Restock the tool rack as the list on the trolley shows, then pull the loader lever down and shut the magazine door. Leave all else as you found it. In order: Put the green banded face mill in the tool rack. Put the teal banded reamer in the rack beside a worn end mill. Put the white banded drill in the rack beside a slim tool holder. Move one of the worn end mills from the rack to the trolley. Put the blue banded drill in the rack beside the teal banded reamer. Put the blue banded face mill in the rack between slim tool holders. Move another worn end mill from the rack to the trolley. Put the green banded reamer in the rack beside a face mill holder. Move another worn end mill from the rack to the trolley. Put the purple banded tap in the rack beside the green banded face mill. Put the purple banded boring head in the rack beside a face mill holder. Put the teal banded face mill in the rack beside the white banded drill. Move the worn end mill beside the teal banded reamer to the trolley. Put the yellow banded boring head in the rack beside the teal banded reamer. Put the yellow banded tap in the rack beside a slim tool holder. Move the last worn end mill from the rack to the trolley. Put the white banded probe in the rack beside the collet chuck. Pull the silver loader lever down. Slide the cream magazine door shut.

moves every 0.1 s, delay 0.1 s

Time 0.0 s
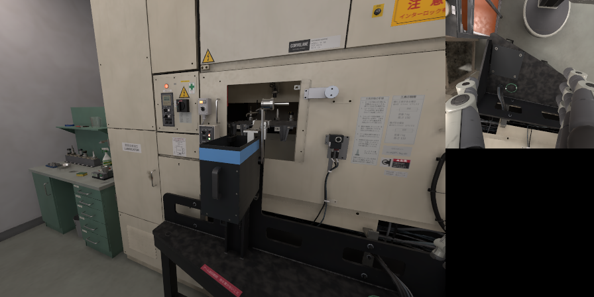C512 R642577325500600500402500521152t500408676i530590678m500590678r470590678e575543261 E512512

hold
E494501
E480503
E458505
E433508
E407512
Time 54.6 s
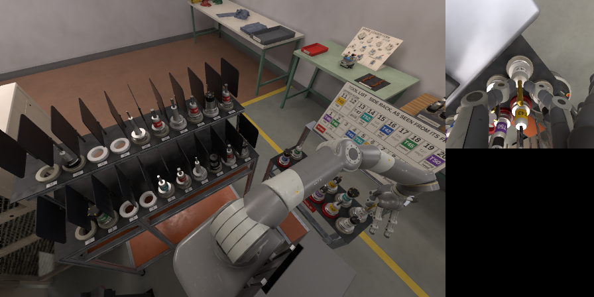C552 R684721329500600500476500403012t500481676i530624657m500517678r470624657e591617334 E460552

Rt500504500m500495500
Rt500502500m500501500
Rt500508497i500497503m500486494r500497503
Rt500517491i500494505m500472485r500494505
Rt500525487i500493506m500462477r500493506
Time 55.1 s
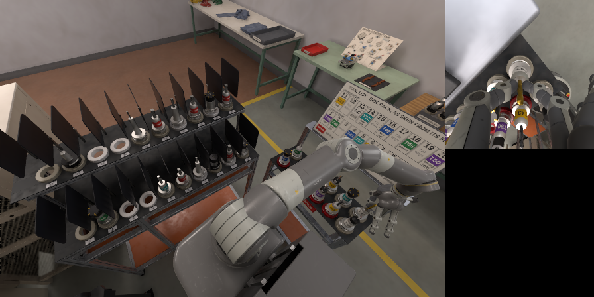C552 R684721329500600500476500403005t500485676i530623658m500513678r470623658e591617334 E460552

Ri500492506m500463478r500492506
Ri500492506r500492506
Ri500492506r500492506
Ri500492505r500492505
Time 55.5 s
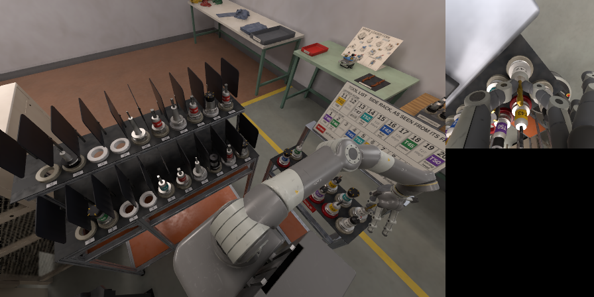C552 R684721329500600500476500403003t500486675i530614665m500512677r470614665e591617334 E460552

R500498501i500492505r500492505
Ri500492505r500492505
Ri500492505r500492505
Ri500492504r500492505
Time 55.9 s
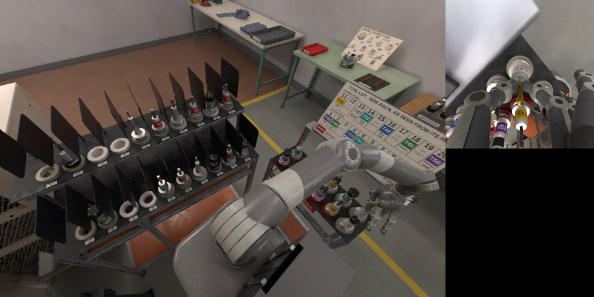C552 R684721330500600500476500403003t500486675i530605672m500513677r470605671e591617334 E460552

hold
R500497500i500495502
R500495500i500496502r500499500
R500490500
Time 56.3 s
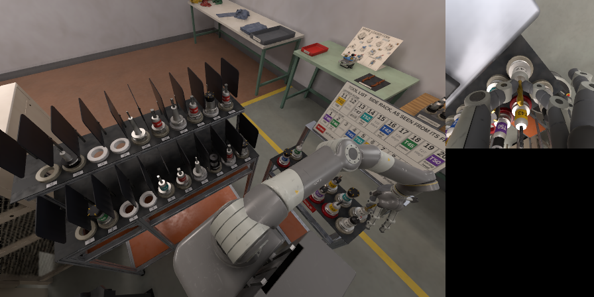C552 R683721329500600500476500403003t500486675i530597675m500512677r470598675e591617334 E460552

R500483500
R500473500r500498501
R499459500
R499448500
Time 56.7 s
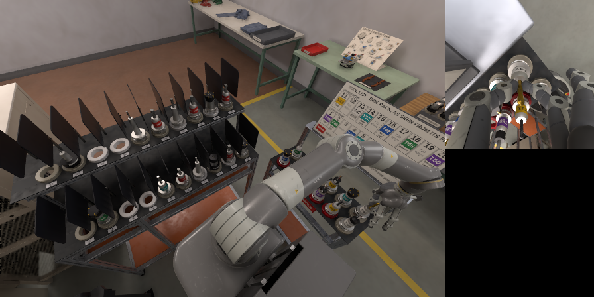C552 R683714329500600500476500403003t500486675i530594677m500512677r470597676e590614334 E460552

R499441500
R499436499
R499432498
R499431499
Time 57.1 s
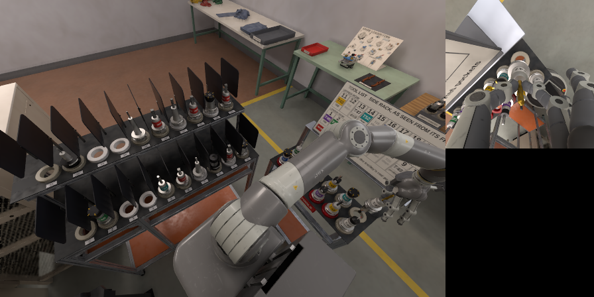C552 R683690330500600500476500403003t500486675i530594677m500512677r470596676e587600335 E460552

R499433499
R497438498
R492447495
R483457490
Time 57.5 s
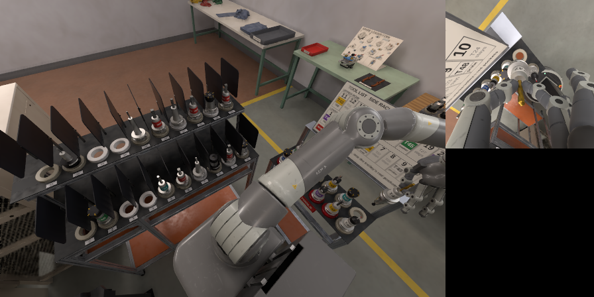C552 R683664329500600500476500403003t500486675i530594677m500512677r470596676e584586333 E460552

R473468484500498500500
R464475480500496500500
R458479478500496501500
R454480478500497501500e465473513
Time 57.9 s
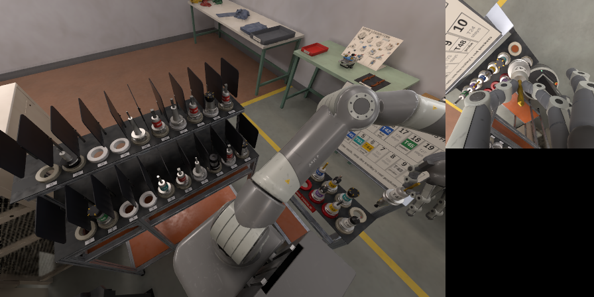C552 R670652322501600500479501402003t500486675i530594677m500512677r470596676e574573335 E460552

R449479480500496501500e460472513
R444477485499495501500e454469509
R440475490499495501500
R439476497499496501500
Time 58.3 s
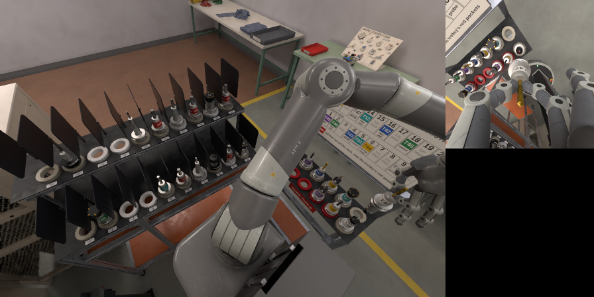C552 R647644314501600501485501401003t500486675i530594677m500512677r470596676e556560341 E460552

R442477504499496501500
R446478511499496501500
R450479515499496501500
R453481517500496501500
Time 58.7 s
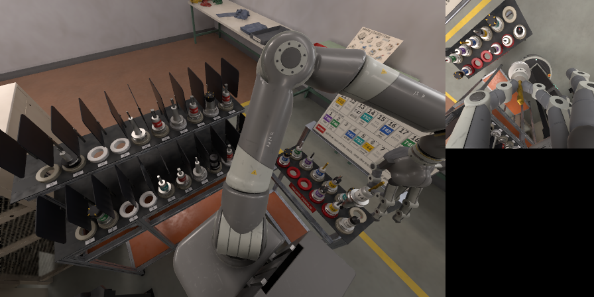C552 R623636317501600500491501400003t500486675i530594677m500512677r470596676e531548342 E460552

R454481519500496501500e452493498
R454481520499496502500e452497499
R454481522499496501500e451498495
R454480522500496501500e450499492
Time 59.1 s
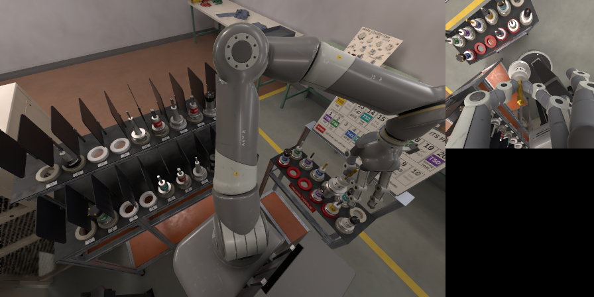C552 R603630325501600500497500400003t500486675i530594677m500512677r470596676e509544341 E460552

R453480521500497501500e451502491
R455481520499497501500e454504490
R461483518499497501500
R470485515500497501500
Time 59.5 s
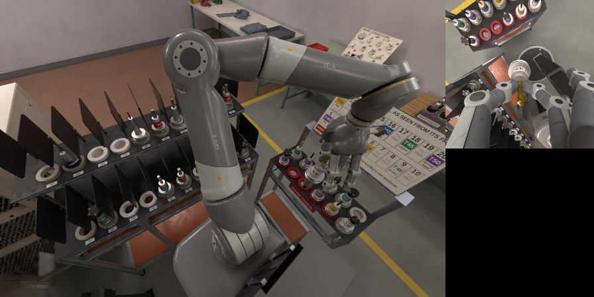C552 R583623334501600500502500400003t500486675i530594677m500512677r470596676e486545337 E460552

R479488511
R488491507500499501500
hold
R500495501
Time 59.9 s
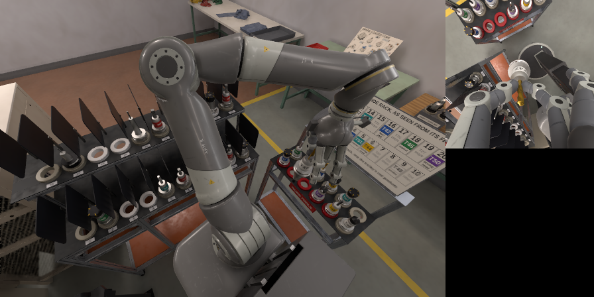C552 R574621338500600500505500400003t500486675i530594677m500512677r470596676e476547334 E460552

hold
hold
hold
hold
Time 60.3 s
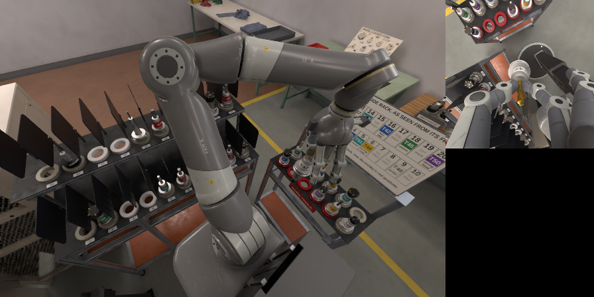C552 R574621338500600500505500400003t500486675i530594677m500512677r470596676e476547334 E460552

hold
R500497500
hold
hold
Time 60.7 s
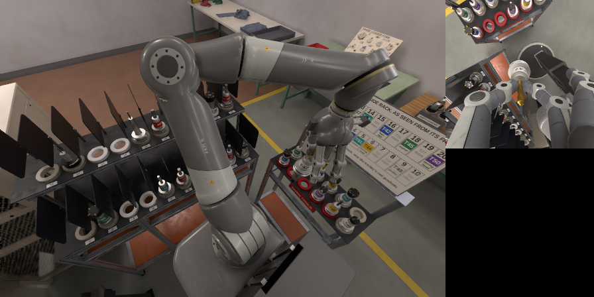C552 R575621338500600500505500400003t500486675i530594677m500512677r470596676e476547334 E460552

hold
R493494502
R486491505500499500500
R476488509500498500500
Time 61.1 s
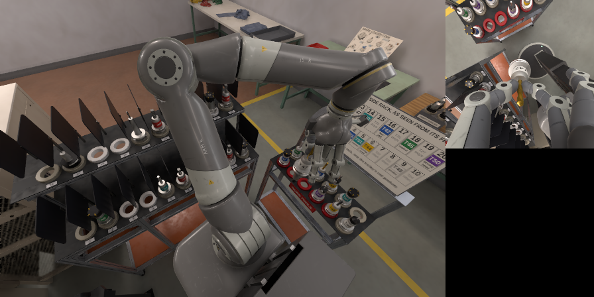C552 R573620339500600500505500400003t500486675i530594677m500512677r470596676e474547334 E460552

R467486514500497500500
R457483519500496500500
R450480522500496500500
R445478524501496501500
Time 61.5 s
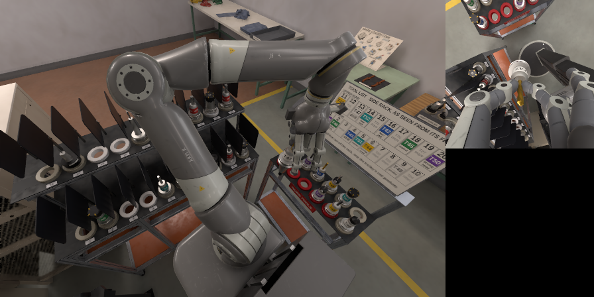C552 R557615346501600500509500400003t500486675i530594677m500512677r470596676e462551328 E460552

R442478525501496501500
R442478526500496501500
R441479526500496502500
R441482526500496502500
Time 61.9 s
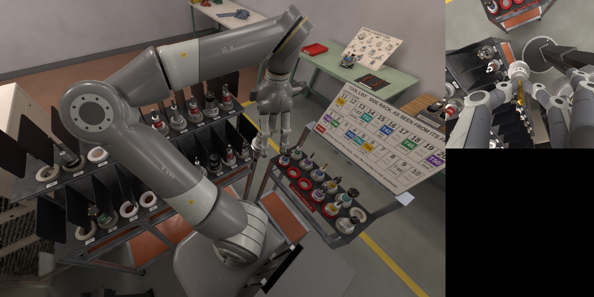C552 R532607357502600500515500401003t500486675i530594677m500512677r470596676e446555314 E460552

R442484526500495502500
R443488524500494502500
R443492520501494502500e492502476
R440495511501494501500e489505472
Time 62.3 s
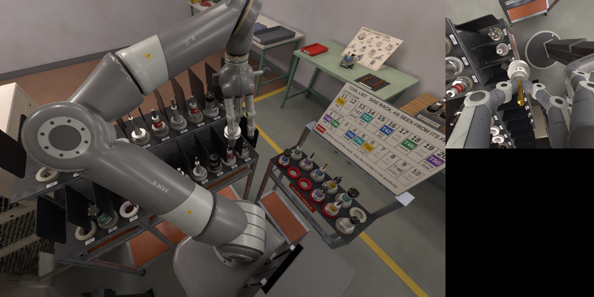C552 R507603368501600500523500403003t500486675i530594677m500512677r470596676e440556300 E460552

R436496502500494501500e491503465
R435496493500495502500e493502460
R436496488500496502500e496502459
R436496485500496501500e499501459
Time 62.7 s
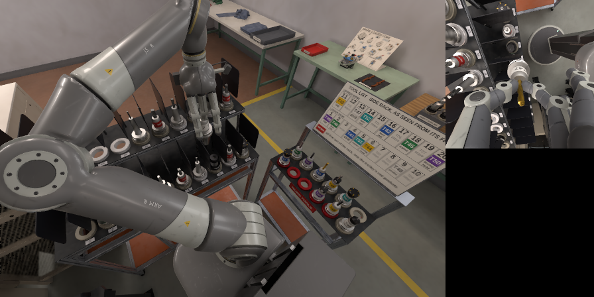C552 R479603368501600500530500405003t500486675i530594677m500512677r470596676e435560286 E460552

R436496483500496501500
R436496482500496501500
R437496481499496502500
R437496481499495502500
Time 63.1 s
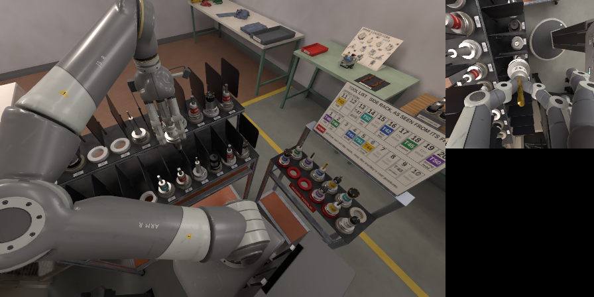C552 R451603361502600501535500406003t500486675i530594677m500512677r470596676e434561268 E460552

R436496482500495501500
R436496482500495501500e503500486
R437496482500495501500e502500491
R436496482500496502500
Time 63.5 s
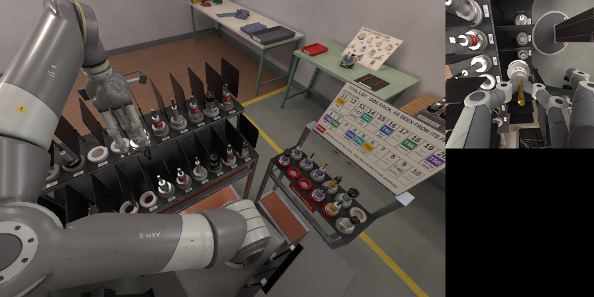C552 R423603353502600501542500409003t500486675i530594677m500512677r470596676e436561259 E460552

R437495482499496502500
R437495484499495502500
R437496489500495502500
R442496501500496501500
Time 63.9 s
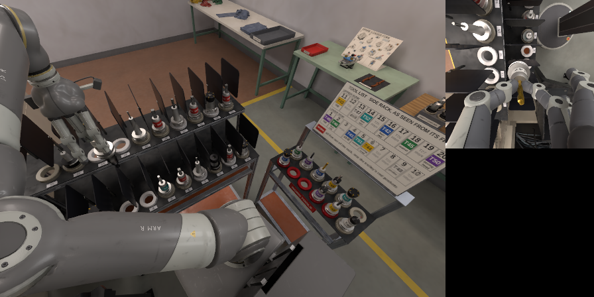C552 R395603346501600500548500412003t500486675i530594677m500512677r470596676e437560260 E460552

R450495513500497501500e489506539
R460495526e489508547
R468495533e493508552
R476495535e497508553
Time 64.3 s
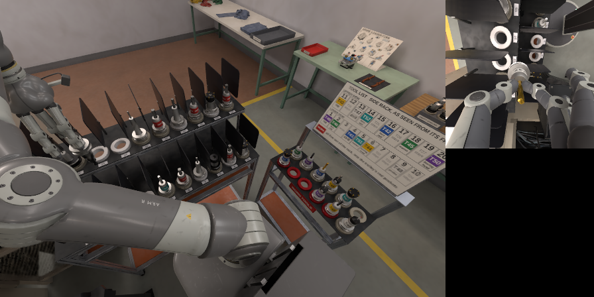C552 R374603352502600500551499414003t500486675i530594677m500512677r470596676e432563275 E460552

R482498534e500510551
R487508527e499513534
R491518518e496513514
R496526508e492513495
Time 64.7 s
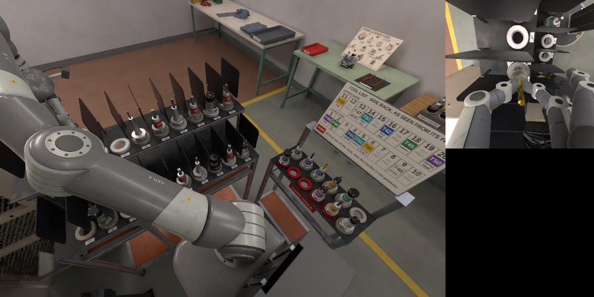C552 R366607364502600500551499414003t500486675i530594677m500512677r470596676e430569295 E460552

R500530502e491513484
R502531500e491514481
R502529501e492514484
R502522501e493511489
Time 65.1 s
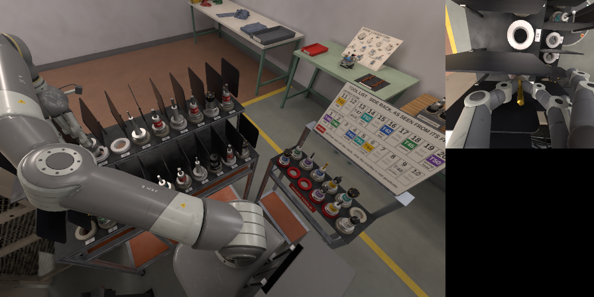C552 R365623366501600500551500414003t500486675i530594677m500512677r470596676e426575292 E460552

R502515500e496508492
R502509499e497506494
R502509500t500518491m500472485r500499500e498504496
R501504500t500506497m500490496r500499500
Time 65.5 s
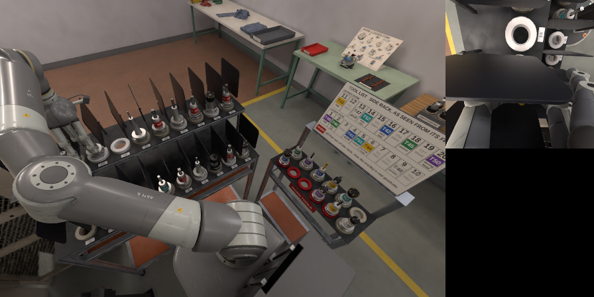C552 R365631366500600500551500414003t500486675i530594677m500512677r470596676e423580288 E460552

Rt500499500m500501500r500501500
Rt500498500m500502500r500501500
Rt500498500m500504500
Rt500497500m500504500
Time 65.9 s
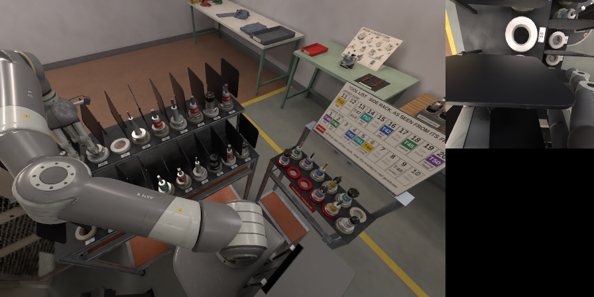C552 R365631366500600500551500414008t500483675i530594677m500514677r470596676e422580288 E460552

Rt500493500i500515492m500507501r500514492
Rt500492500i500517491r500521487
Rt500494500i500517490r500520487
R500497500t500498500i500516489m500502500r500515489
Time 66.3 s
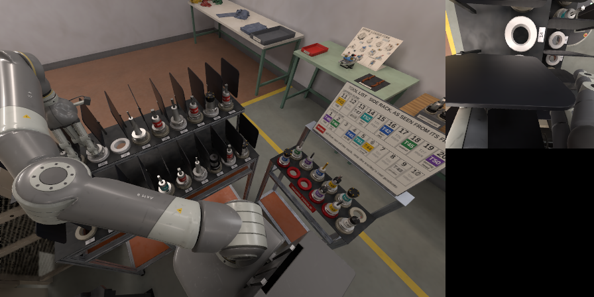C552 R365632366500600500551500414020t500477676i530608670m500520678r470611668e422580288 E460552

R500490500i500514489r500510492
R501479501m500501500r500507494
R501464501i500505495
R502453501r500502498
